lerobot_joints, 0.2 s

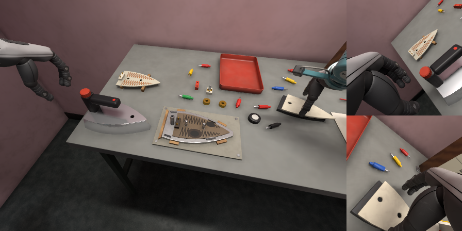R joints 130 77 -120 116 54 -81 85, 520 -452 841, -5 -5 -100, 74 -68 -1, 89, tips 15 -5 124, 24 98 126, 6 99 126. L joints 101 63 -68 118 75 -76 34, 546 244 937, 0 0 -100, -94 35 0, 38, tips 15 -20 125, 24 -73 126, 7 -74 126. Torso joints 158. Base. Camera 213 -8 1204, 63 -7 -77, -10 -99 0
{"right_j1.pos": 129.8, "right_j2.pos": 77.1, "right_j3.pos": -120.3, "right_j4.pos": 116.4, "right_j5.pos": 54.3, "right_j6.pos": -80.5, "right_j7.pos": 85.1, "right_grip.pos": 93, "right_thumb_x.pos": 15.3, "right_thumb_y.pos": -5.4, "right_thumb_z.pos": 124.3, "right_index_x.pos": 23.8, "right_index_y.pos": 98.4, "right_index_z.pos": 125.8, "right_middle_x.pos": 6.0, "right_middle_y.pos": 98.6, "right_middle_z.pos": 125.7, "left_j1.pos": 100.8, "left_j2.pos": 63.1, "left_j3.pos": -68.0, "left_j4.pos": 118.0, "left_j5.pos": 75.4, "left_j6.pos": -75.7, "left_j7.pos": 34.3, "left_grip.pos": 40, "left_thumb_x.pos": 15.3, "left_thumb_y.pos": -20.2, "left_thumb_z.pos": 124.7, "left_index_x.pos": 23.6, "left_index_y.pos": -73.2, "left_index_z.pos": 125.6, "left_middle_x.pos": 6.8, "left_middle_y.pos": -73.7, "left_middle_z.pos": 125.7, "t1.pos": 158.3, "forward.pos": 0.0, "left.pos": 0.0, "turn_left.pos": 0.0}

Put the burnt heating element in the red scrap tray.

{"right_j1.pos": 132.0, "right_j2.pos": 76.2, "right_j3.pos": -117.2, "right_j4.pos": 119.7, "right_j5.pos": 57.1, "right_j6.pos": -85.1, "right_j7.pos": 84.9, "right_grip.pos": 92, "right_thumb_x.pos": 15.3, "right_thumb_y.pos": -4.5, "right_thumb_z.pos": 124.2, "right_index_x.pos": 23.8, "right_index_y.pos": 98.4, "right_index_z.pos": 125.9, "right_middle_x.pos": 6.0, "right_middle_y.pos": 98.5, "right_middle_z.pos": 125.7, "left_j1.pos": 100.8, "left_j2.pos": 63.1, "left_j3.pos": -68.0, "left_j4.pos": 118.0, "left_j5.pos": 75.4, "left_j6.pos": -75.6, "left_j7.pos": 34.2, "left_grip.pos": 40, "left_thumb_x.pos": 15.4, "left_thumb_y.pos": -19.8, "left_thumb_z.pos": 124.7, "left_index_x.pos": 24.0, "left_index_y.pos": -73.2, "left_index_z.pos": 125.6, "left_middle_x.pos": 7.5, "left_middle_y.pos": -73.7, "left_middle_z.pos": 125.7, "t1.pos": 158.3, "forward.pos": -0.1, "left.pos": -0.1, "turn_left.pos": 0.0}
